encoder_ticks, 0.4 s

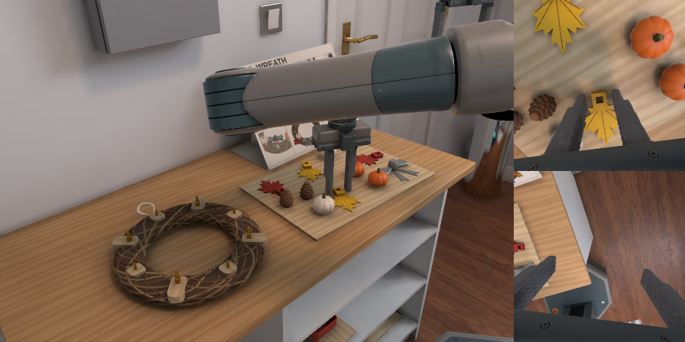R joints 98 55 -80 118 -78 102 -95, 512 -289 280, -1 0 -100, -34 -94 0, 128. L joints 78 45 -99 124 73 -81 59, 471 196 27, 0 0 -100, -39 -92 0, 38. Torso joints 689. Base. Camera -156 850 576, 73 -48 -49, -57 -82 -5
3158,2673,1133,3391,1155,3208,962,128,2934,2558,924,3462,2879,1129,2715,38,689,0,0,2048

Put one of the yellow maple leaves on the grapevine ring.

3158,2673,1133,3391,1155,3208,962,128,2929,2558,922,3460,2871,1133,2716,38,689,0,0,2048
